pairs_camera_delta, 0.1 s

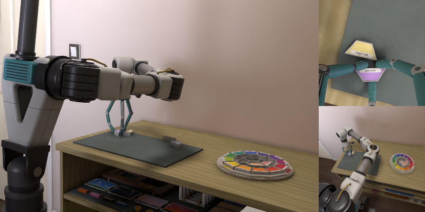R -173 110 1819, -4 98 19, -72 10 -68, 27, tips 0 -15 200, 13 7 200, -25 15 200. Base. Camera 494, 4 -98 -19

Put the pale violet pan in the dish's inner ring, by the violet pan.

position x=+0 y=+0 z=+0 grip=-15 thumb thumb_x=+0 thumb_y=+0 thumb_z=-1 index index_x=-5 index_y=+1 index_z=+0 middle middle_x=+6 middle_y=-6 middle_z=-1 | base forward=+0 left=+0 turn_left=+0.0
